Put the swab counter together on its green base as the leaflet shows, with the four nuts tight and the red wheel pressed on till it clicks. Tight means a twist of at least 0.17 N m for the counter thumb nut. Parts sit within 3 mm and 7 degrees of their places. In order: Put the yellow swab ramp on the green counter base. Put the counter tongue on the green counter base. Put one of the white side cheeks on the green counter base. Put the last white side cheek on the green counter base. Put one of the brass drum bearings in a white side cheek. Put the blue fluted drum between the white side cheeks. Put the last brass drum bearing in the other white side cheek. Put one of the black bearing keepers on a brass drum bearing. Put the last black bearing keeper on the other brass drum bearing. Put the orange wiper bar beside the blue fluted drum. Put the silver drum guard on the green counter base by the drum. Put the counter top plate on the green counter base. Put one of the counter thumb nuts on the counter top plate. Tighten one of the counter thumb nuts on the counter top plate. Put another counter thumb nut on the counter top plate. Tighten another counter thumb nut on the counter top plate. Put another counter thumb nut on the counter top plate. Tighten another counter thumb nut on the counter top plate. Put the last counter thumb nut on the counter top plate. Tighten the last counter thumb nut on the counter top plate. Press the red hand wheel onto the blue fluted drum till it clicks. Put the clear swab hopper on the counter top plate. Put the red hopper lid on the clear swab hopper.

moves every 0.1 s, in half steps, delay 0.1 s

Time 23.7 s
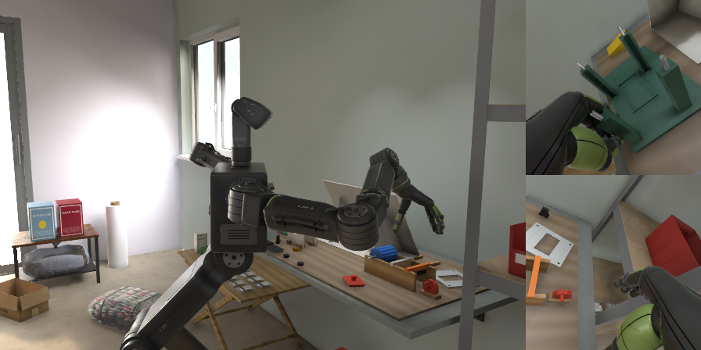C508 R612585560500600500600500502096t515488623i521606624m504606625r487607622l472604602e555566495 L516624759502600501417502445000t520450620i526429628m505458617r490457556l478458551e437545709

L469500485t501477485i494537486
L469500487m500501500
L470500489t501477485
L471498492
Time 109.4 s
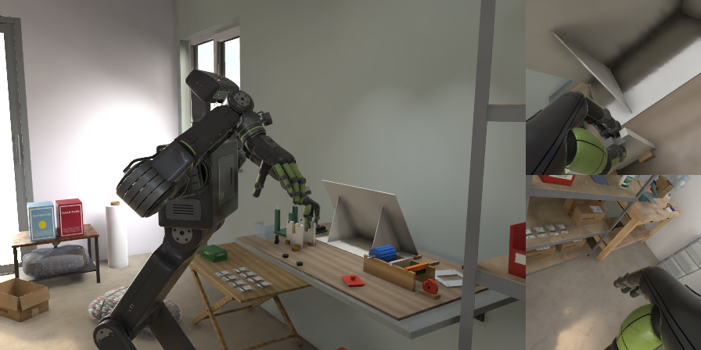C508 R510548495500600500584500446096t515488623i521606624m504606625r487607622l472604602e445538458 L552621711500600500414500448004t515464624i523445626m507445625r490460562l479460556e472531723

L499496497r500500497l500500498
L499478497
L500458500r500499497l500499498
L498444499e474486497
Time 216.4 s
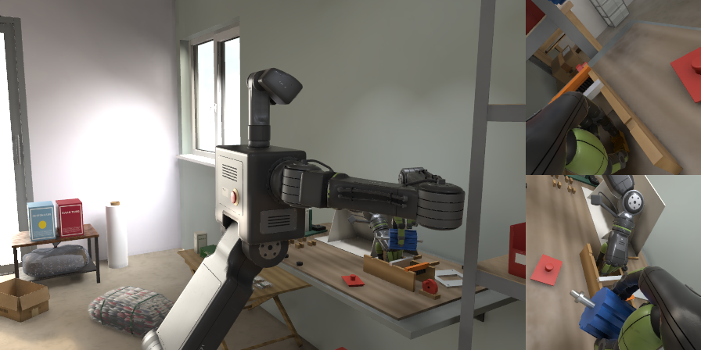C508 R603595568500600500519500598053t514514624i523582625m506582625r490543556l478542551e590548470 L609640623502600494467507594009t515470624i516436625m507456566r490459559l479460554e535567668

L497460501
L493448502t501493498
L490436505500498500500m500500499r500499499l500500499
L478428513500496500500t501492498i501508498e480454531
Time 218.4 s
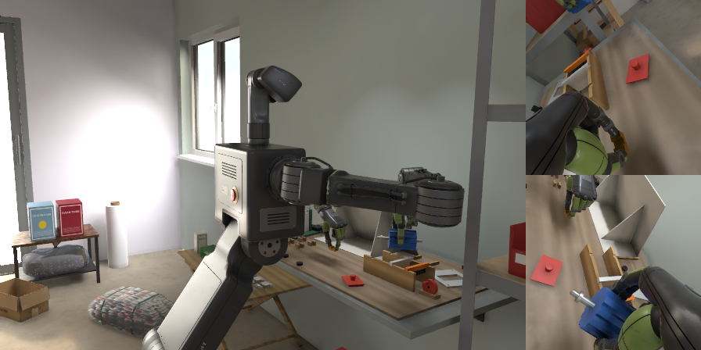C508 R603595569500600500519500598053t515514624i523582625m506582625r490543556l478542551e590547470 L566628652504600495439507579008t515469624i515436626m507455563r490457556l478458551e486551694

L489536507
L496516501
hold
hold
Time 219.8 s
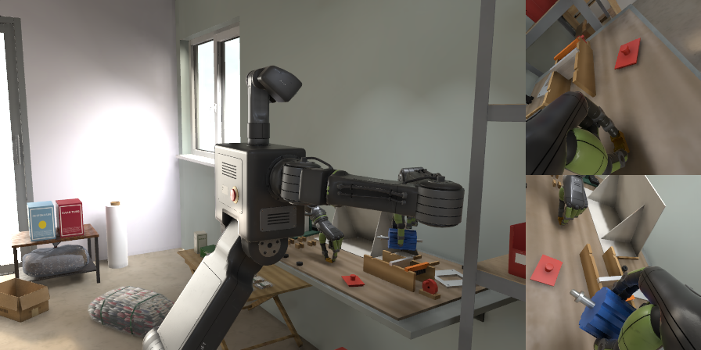C508 R603595569500600500519500598053t515514624i523582625m506582625r490543556l478542551e590547470 L564639653504600495437506577008t515469624i515436626m507455563r490457556l478458551e486556693

L499506497
L498496499
L498496499500502500500
hold
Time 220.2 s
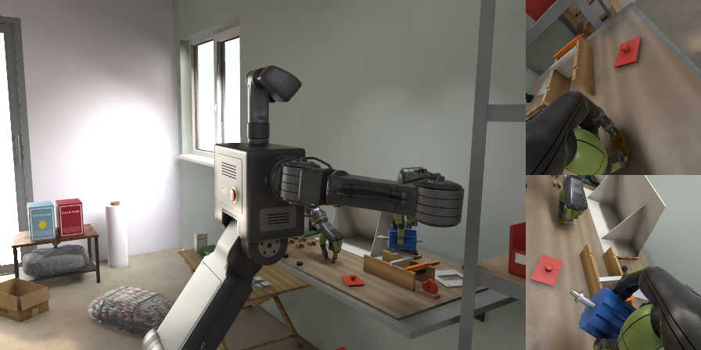C508 R603595569500600500519500598053t515514624i523582625m506582625r490543556l478542551e590547470 L564639653504600495436506577008t515469624i515437625m507455563r490457556l478458551e486557693

hold
hold
hold
Lt501495499i501505499
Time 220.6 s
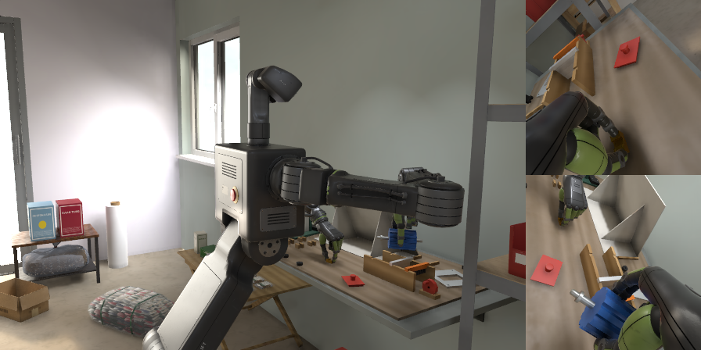C508 R603595569500600500519500598053t515514624i523582625m506582625r490543556l478542551e590547470 L564639653504600495437507577008t515469624i515437625m507455563r490457556l478458551e486557693

Lt499500500i500501500
Lt500502500i500498500
Lt500504500i500496500
Lt500507500i500493500m500500502r500501502l500501501
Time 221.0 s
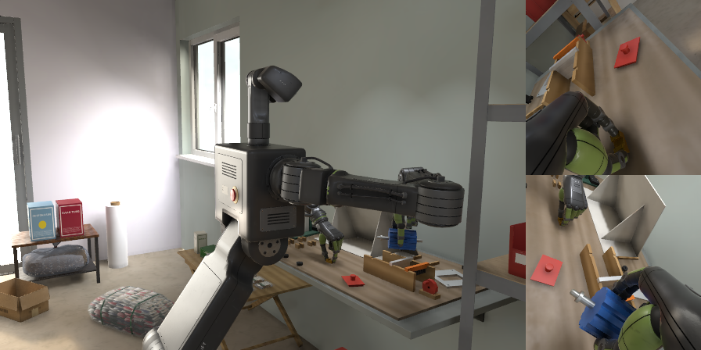C508 R603595569500600500519500598053t515514624i523582625m506582625r490543556l478542551e590547470 L564639653504600495437507577011t515471625i515435626m507455563r490457556l478458551e486557693

Lt500507500i500494500m500501505r500503503l501503503
Lt500504500m500500506r500502506l501502506
Lt500501500i500499500m500500506r500501504l500501504
L498492499i500501500m500500506r500500503l500500502
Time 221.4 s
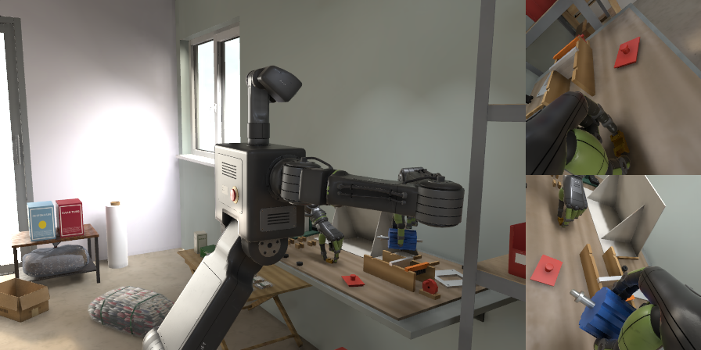C508 R603595569500600500519500598053t515514624i523582625m506582625r490543556l478542551e590547470 L564639653504600495437507577020t515477625i515428626m507456568r490460561l479460555e486557693

L498482499r500500502l500500502
L498468499r500500502
L498454499r500500502
L498446499m500500501r500500502l500500502
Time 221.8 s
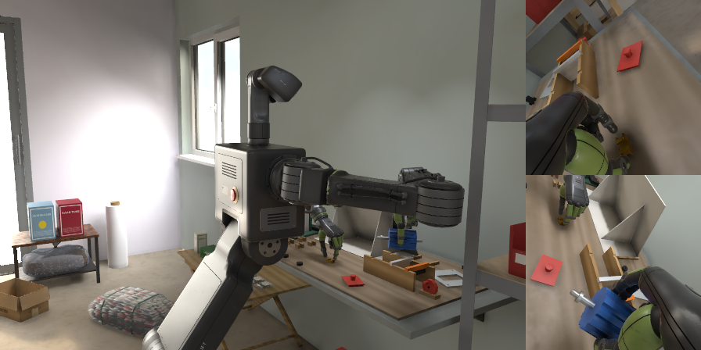C508 R603595569500600500519500598053t515514624i523582625m506582625r490543556l478542551e590547470 L564635654504600495436507577019t515477625i515429626m507456573r490460563l478460557e485555693

L498442499501500503500r500500502
L496448499
L499460497500500500500l501501501
L499476497
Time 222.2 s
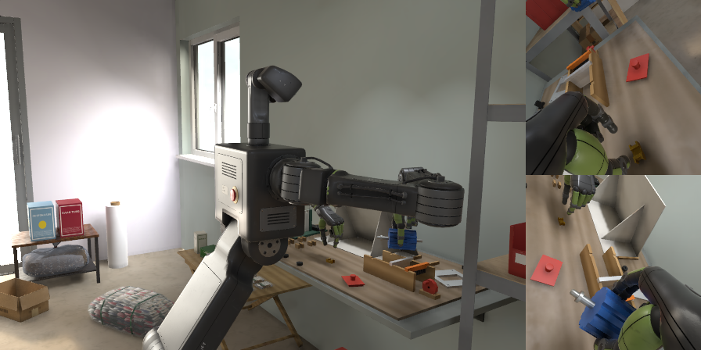C508 R603595569500600500519500598053t515514624i523582625m506582625r490543556l478542551e590547470 L564624653504600495436506577019t515477625i515429626m507456574r490460565l478460559e482551694

L498488499
hold
hold
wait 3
L499500496
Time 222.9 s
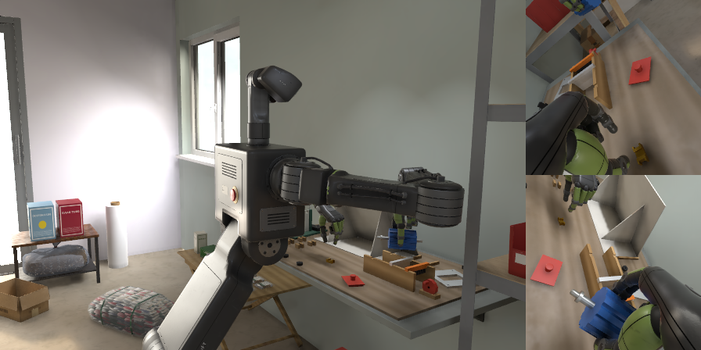C508 R603595569500600500519500598053t515514624i523582625m506582625r490543556l478542551e590547470 L564621654504600495436506577019t515477625i515429626m507456574r490460566l479461560e481550694

hold
L499498497
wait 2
Lt500501500i500499500m499500501
Lt500508501i500490501m499499511r500501505l500500501
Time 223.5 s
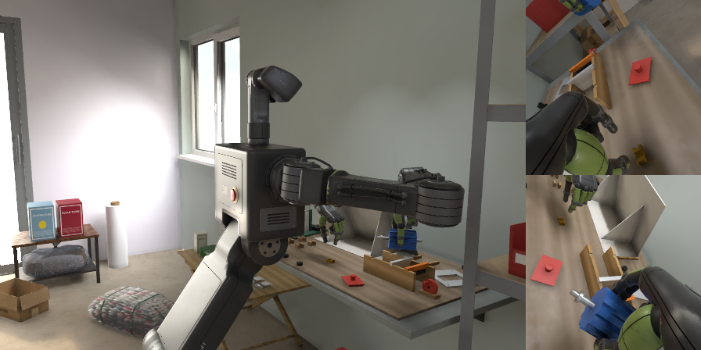C508 R603595569500600500519500598053t515514624i523582625m506582625r490543556l478542551e590547470 L564622653504600495436506577019t515477625i515429626m507456574r490460566l479461560e481550694

Lt500520501i501479501m498491531r499498527l501502514
Lt500530499i503471499m498463547r497473550l499490538
Rt502542486 Lt500527498i505476498m497441539r496443550l495459547
Lt500517497i505485497m499447519r497441529l492433527
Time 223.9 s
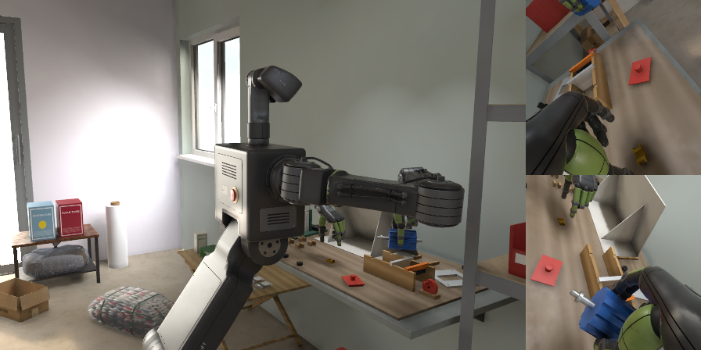C508 R603595569500600500519500598053t515514624i523582625m506582625r490543556l478542551e590547470 L564622653504600495436506577065t515500625i517404626m504437616r488450606l479460587e481550694

Lm500473502r500464508l492444505
Lm501489499r501483498l498471493
Li500499500r501490498l500492496
hold
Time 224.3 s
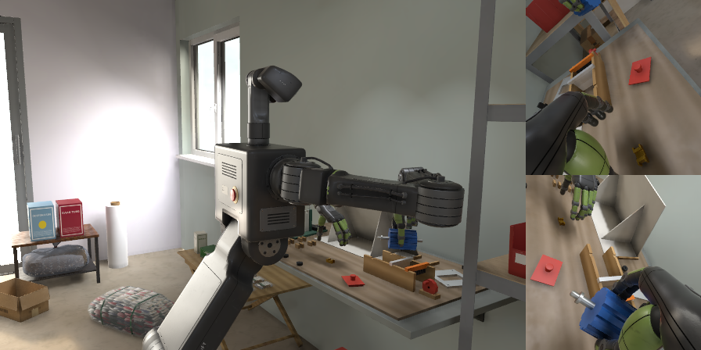C508 R603595569500600500519500598053t514514624i523582625m506582625r490543556l478542551e590547470 L564622653504600495436506577096t515511623i521394624m504395625r487399623l471397603e481550694

L498498499500502500500t500490502i500508502m500507500r500505499l500503502
L498498499500516500500t500483501i500512501m500512500r500512500l500508504
L498496499503532499500t500484501i500514501m500512500r500512500l500509504e526502499
L498496499503546499500t500488500i500511500m500512500r500512500l501508504
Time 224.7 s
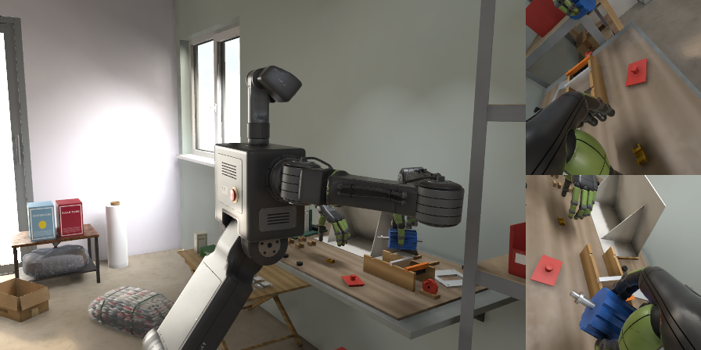C508 R603595569500600500519500598053t514514624i523582625m506582625r490543556l478542551e590547470 L564622653503600495443506582081t515500625i521404626m504402625r488403621l472401605e482551694

L498494499503556499500t500487500i500511500m500512500r500512500l501507503
L498496499502560501500t500486500i500511500m500512500r500512500l500517502
L498496499503560499500t500487500i500511500m500512500r500512500e556500492
L497496501503558499500t500490500i500511500m500512500r500512500l500512500
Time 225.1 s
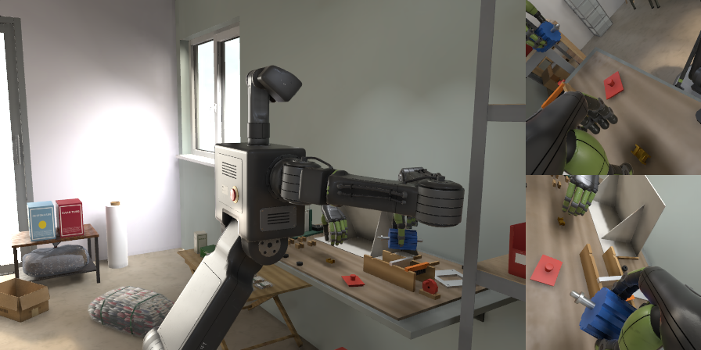C508 R603595569500600500519500598053t514514624i523582625m506582625r490543556l478542551e590547470 L564621653502600496480505598052t515484624i521418626m504417625r488418622l473417610e491552693

L497494501503558499500t500498500i500511500m500512500r500510500
L498494499503560499500t500499500i500506500m500505500r500505500l500505500
Rt505542486 L498496499504560499500t500502500i500501500m500500499r500503500
L497496501504560499500t501495499i500502499m500500499e555496482
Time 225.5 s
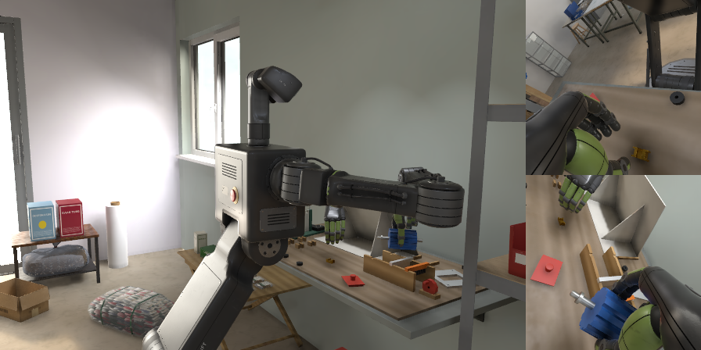C508 R603595569500600500519500598053t514514624i523582625m506582625r490543556l478542551e590547470 L564621654501600497524503597035t515479624i521429626m504428625r488428622l472425609e502553691

L497496501504558501500t500497500i500501500m500502500
L497496501504558501500i500503500m500501501l500501500
L498496499503556499500t500495499i500505499m500502500
L498496499503546499500t500499500i500501500m500501500
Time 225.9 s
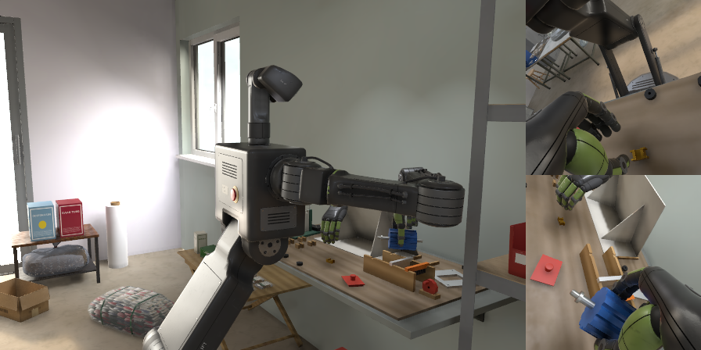C508 R603595569500600500519500598053t515514624i523582625m506582625r490543556l478542551e590547470 L564620654500600499563501578031t515476624i521431625m504429625r488430622l472427609e512552687

L498498499503532499500t500501500i500499500e523492489
L497498501502518501500
hold
Li500499500
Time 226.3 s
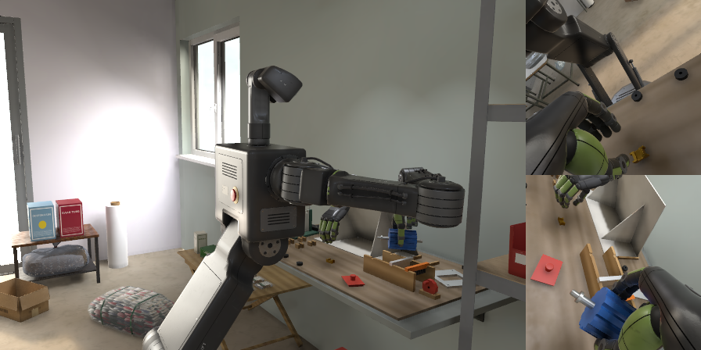C508 R603595568500600500519500598053t515514624i523582625m506582625r490543556l478542551e590547470 L564620654500600500578500563030t515476624i521431625m504430625r488430622l472428609e517551685

L498498499
L498502499
L500518500
L502538501501498498500
L503552499
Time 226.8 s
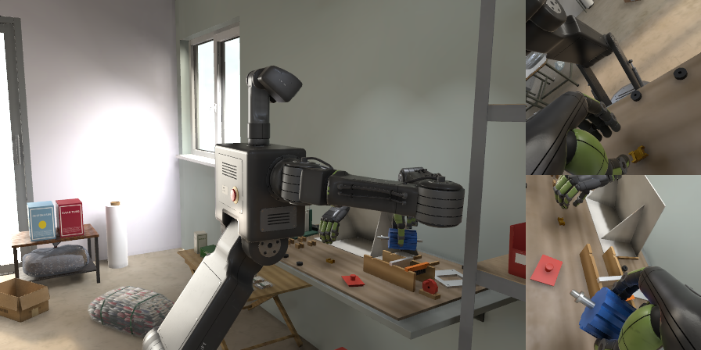C508 R603595568500600500519500598053t515514624i523582625m506582625r490543556l478542551e590547470 L564622654500600500578500563031t515476624i521430625m504430625r488430622l472428609e518552684

L501558498
L500556500
L500548500e510520489
L498534499e507512492
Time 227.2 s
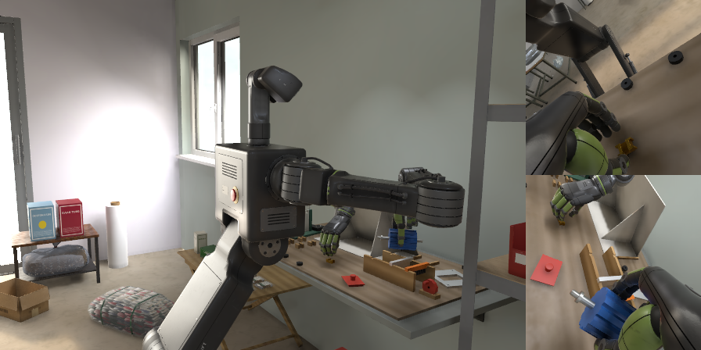C508 R603595569500600500519500598053t515514624i523582625m506582625r490543556l478542551e590547470 L564634654500600500577500563031t515476624i521430625m504430625r488430622l472428609e520558682

L498522499e506510494
L498510499
L498502499498500499500
hold
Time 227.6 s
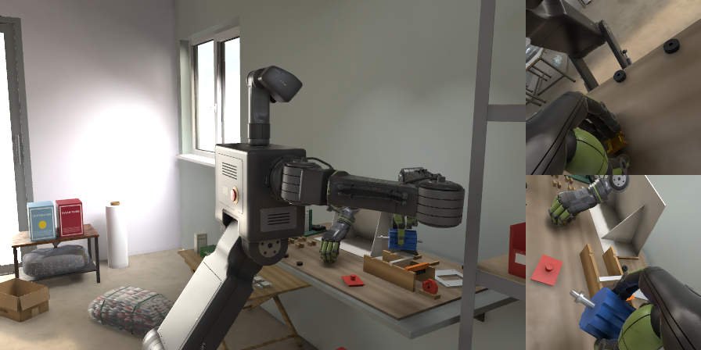C508 R603595568500600500519500598053t515514624i523582625m506582625r490543556l478542551e590547470 L564640654500600501577499563031t515476624i521430625m504430625r488430622l472428609e521560681

hold
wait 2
Lt500498500i500501500r500504500l500504500
Lt501494499i500503500m500501500
Lt500499500i500501500m500500501
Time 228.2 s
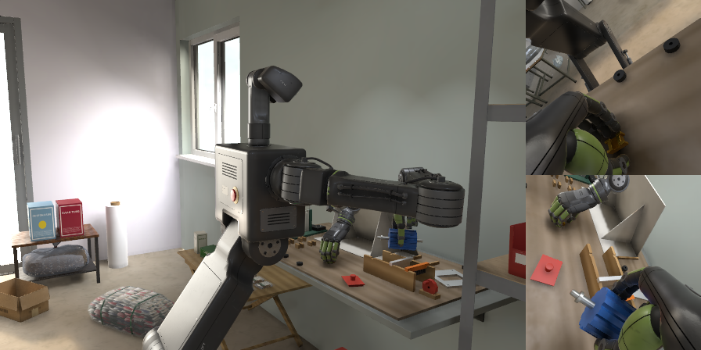C508 R603595568500600500519500598053t515514624i523582625m506582625r490543556l478542551e590547470 L564640654500600500577500563031t515476624i521430625m504430625r488430622l472428609e521561681

Lt500496500i500503500m500502500
Lt500501500i500501500m500501500
Lt500496499i500503499m500502499
Lt500499500i500501500m500501500
L497500501t500495500i500502500m500502500
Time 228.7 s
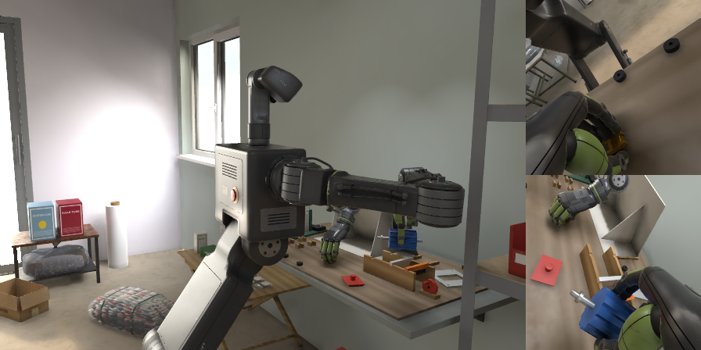C508 R603595568500600500519500598053t515514624i523582625m506582625r490543556l478542551e590547470 L564640654500600500577500563023t515471623i521434625m504432625r488434621l472432609e521561681

Lt500493498i500504499m500502499
L498500499t500502500i500499500m499500500
Lt500504501i500499500m500501500
L498500499t500506502i500498501
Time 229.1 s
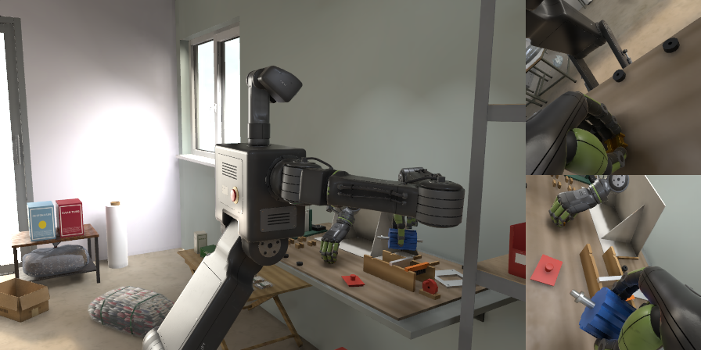C508 R603595569500600500519500598053t515514624i523582625m506582625r490543556l478542551e590547470 L564640654500600500577500563019t515468623i521435625m504433625r488434621l472432609e521561681

hold
Lt500501500
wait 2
Lt500495500i500505500m500504500r500505500l500505500
hold
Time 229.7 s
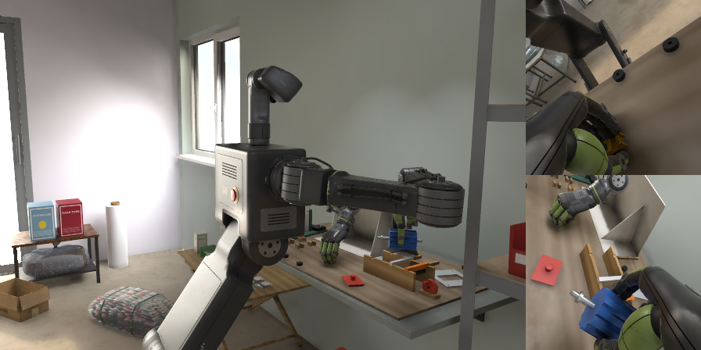C508 R603595569500600500519500598053t515514624i523582625m506582625r490543556l478542551e590547470 L564640654500600500577500563023t515472624i521434625m504434625r488434621l472432609e521561681

Li500505500m500504500r500505500
Lt500494499i500504499
Lt501484495i499509497m500504499r500505500l501505500
Lt502477491i499512495m500505497
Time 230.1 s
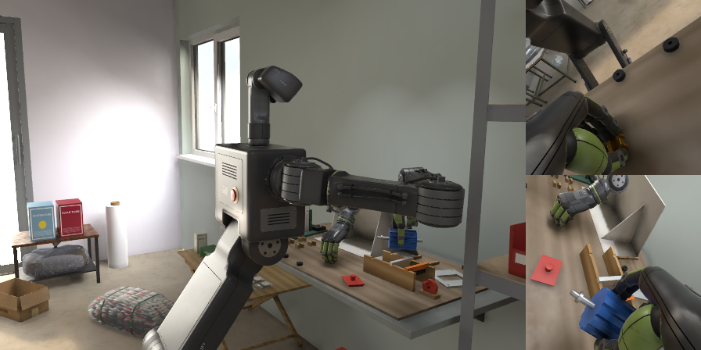C508 R603595568500600500519500598053t515514624i523582625m506582625r490543556l478542551e590547470 L564640654500600500577500563014t515468624i521439625m504438625r488439622l472437609e521561681

Lt502481493i499510496m500505498
Lt502484495i500511497m500506498r500502500l500502500
Li500512496
Lt501486495
